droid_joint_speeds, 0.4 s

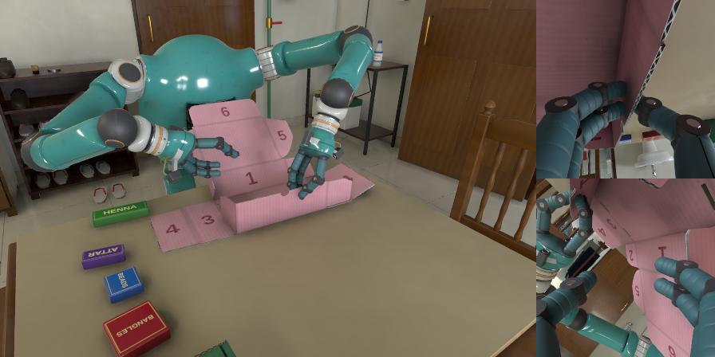R joints 73 62 -21 99 -62 72 -10, 528 -98 137, -3 88 -48, -63 -39 -67, 56, tips 0 -37 145, 12 36 146, -12 36 146. L joints 133 59 -104 87 -58 43 48, 635 45 76, 21 -50 -84, 98 11 18, 0, tips 0 9 144, 12 -6 145, -12 -5 145. Torso joints 318. Base. Camera 1234 -332 475, -80 39 -46, 44 90 0

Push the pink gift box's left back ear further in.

[-0.51, 0.19, 0.29, 0.35, 0.35, -0.42, 0.75, 0.55, 0.000, 0.000, 0.000, 0.000, 0.000, 0.000, 0.000, -0.003, 0.001, 0.01, 0.00, 0.00, 0.00, 0.00, 0.00, 0.00, 1.00, 0.000, 0.000, 0.000, 0.000, -0.003, 0.003, 0.000, 0.003, -0.001, -0.003, 0.000, 0.000, 0.000]
